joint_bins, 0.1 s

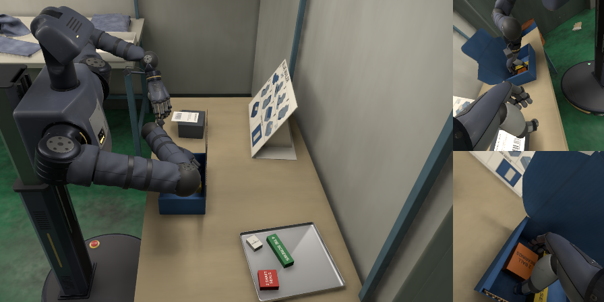R joints 72 -1 -104 111 36 -101 116, 371 98 819, 0 0 -100, 100 -4 0, 85, tips 15 -3 124, 21 96 126, 4 97 126, -12 97 121, -27 97 106. L joints 75 116 -91 134 120 -55 -67, 258 351 916, 0 0 -100, -34 94 0, 34, tips 15 -23 124, 21 -72 125, 4 -71 125, -12 -72 122, -28 -74 109. Torso joints 660. Base. Camera 411 -963 1780, 9 77 -63, 100 -8 4

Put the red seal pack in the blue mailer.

132 128 136 133 134 122 126 223 128 128 128 128 128 128 128 128 128 128 128 128 128 128 128 128 128 128 128 128 128 128 91 128 128 128 128 128 128 128 128 128 128 128 128 128 128 128 128 128 128 128
